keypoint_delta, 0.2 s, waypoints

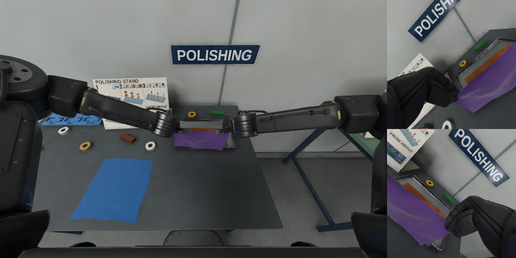R 146 447 389, 0 99 13, 1 -13 99, 0, tips 13 35 103, 17 47 104, 3 47 105, -11 43 102, -24 45 92. L -76 446 391, 0 99 12, -1 12 -99, 2, tips 12 -33 104, 19 -44 106, 4 -51 104, -11 -42 103, -23 -43 92. Base. Head 0 48. Camera 626, 0 74 67, 100 0 0

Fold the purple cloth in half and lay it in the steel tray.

R510500531500498516501498507t501506498i501496499m500499499r500500500l500500500 L508500532503499519503498510t502489496i497510496m500500500r500499500l500499500 B500500500
